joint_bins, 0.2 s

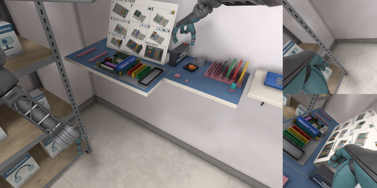R joints 11 68 -32 103 85 -51 -50, 451 -350 1027, 3 -12 -99, 45 89 -9, 70, tips 15 4 125, 24 89 125, 6 89 125, -10 41 66. L joints -9 7 -83 44 -48 -63 145, 75 111 632, -1 0 -100, -88 -48 1, 96, tips 15 12 123, 21 -106 124, 4 -106 125, -13 -107 122. Torso joints 577. Camera -371 -267 1364, 76 11 -64, 15 -99 0

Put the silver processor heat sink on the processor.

141 114 126 91 127 118 97 184 128 128 128 128 128 128 128 128 128 128 128 128 128 128 128 128 128 128 128 255 128 128 128 128 128 128 128 128 128 128 128 128 128
